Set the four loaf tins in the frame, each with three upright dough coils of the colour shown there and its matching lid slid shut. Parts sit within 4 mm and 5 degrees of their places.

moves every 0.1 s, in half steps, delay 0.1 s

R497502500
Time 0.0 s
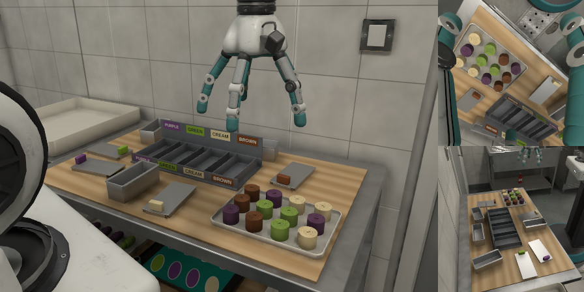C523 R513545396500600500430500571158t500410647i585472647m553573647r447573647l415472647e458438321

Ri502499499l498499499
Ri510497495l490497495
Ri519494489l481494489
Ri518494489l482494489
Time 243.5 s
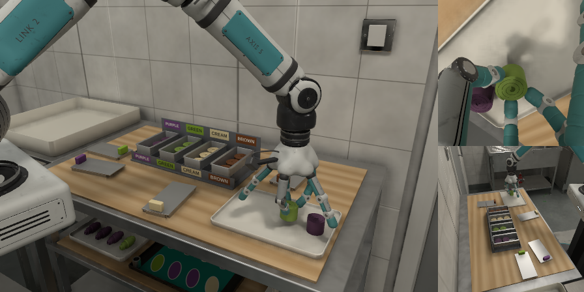C523 R536606421500600500555500584033t500475645i601467639m515520646r486519646l399467639e459481397

R472442526497500503500i494502504l505502503
R451458542496500504500
R434476553494500506500i496501502l504501502
R423490559494500506500
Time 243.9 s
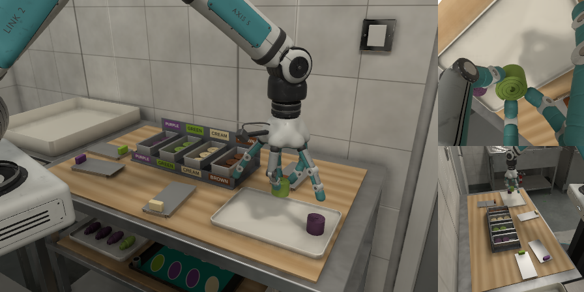C523 R528594427499600497555503584033t500475646i595469642m515520646r486519646l404469642e451474400

R419498563494500506500
R417500565494500503500
R419502563494500503500
R419502563494500506500
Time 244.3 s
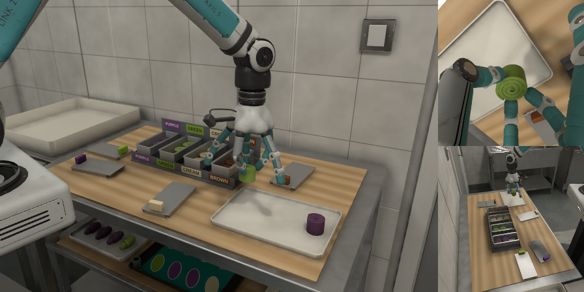C523 R510593441496600493555508583032t500476646i593470643m515520646r486519646l406470643e442470405

R419502563496500507500
R420502565494500506500
R419502563494500506500
R419502563496500504500
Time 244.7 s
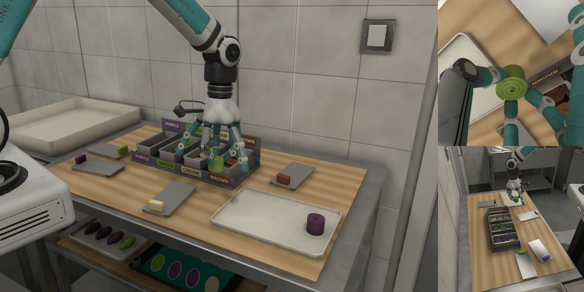C523 R489593456493599487554515583032t500476646i593470643m515520646r486519646l406470643e435469411

R419502563496500504500
R420502565494500506500
R422502566494500506500
R426502570496500504500
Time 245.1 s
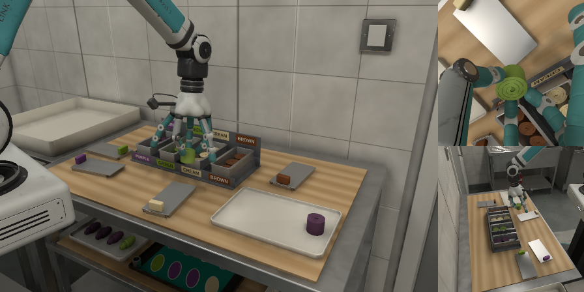C523 R474593468490598484554519582032t500476646i593470643m515520646r486519646l406470643e429469417

R433502577496500504500
R453502585494500506500
R477502592494500506500
R498504591496500504500
